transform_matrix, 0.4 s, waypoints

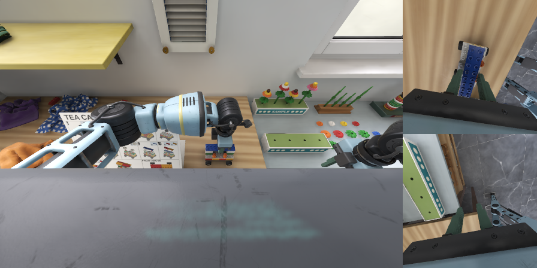R 262 -437 173, 0 1 -100, -100 -1 0, 30. L 386 -82 113, 0 0 -100, -100 0 0, 35. Base. Head 0 57. Camera 115 0 624, 55 0 -84, 0 -100 0
right matrix: 0.010 -1.000 0.000 0.262 -1.000 -0.010 0.007 -0.437 -0.007 0.000 -1.000 0.173; gripper: 0.030
left matrix: 0.001 -1.000 -0.001 0.386 -1.000 -0.001 -0.001 -0.082 0.001 0.001 -1.000 0.113; gripper: 0.035
base: 0.000 0.000 0.000
head: 0.001 0.994

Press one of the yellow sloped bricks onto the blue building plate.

right matrix: 0.010 -1.000 -0.001 0.262 -1.000 -0.010 0.007 -0.437 -0.007 0.001 -1.000 0.172
left matrix: 0.002 -1.000 0.000 0.386 -1.000 -0.002 -0.003 -0.082 0.003 0.000 -1.000 0.129
head: 0.002 0.992
